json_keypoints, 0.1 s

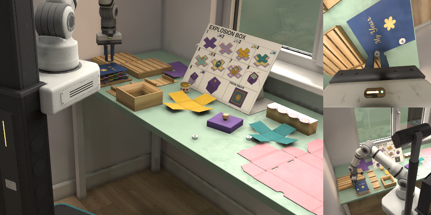R 599 156 53, 0 1 -100, -70 71 0, 16. Base. Camera -1118 -1030 713, 81 43 -40, 47 -88 3
{"arm": {"points": [598.8, 155.4, 173.1, 611.9, 143.2, 53.1, 586.6, 168.8, 53.2]}, "base": [0.0, 0.0, 0.000]}

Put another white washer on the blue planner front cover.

{"arm": {"points": [597.8, 155.7, 166.5, 605.5, 149.0, 46.5, 591.2, 163.5, 46.5]}, "base": [-0.1, 0.0, 0.000]}
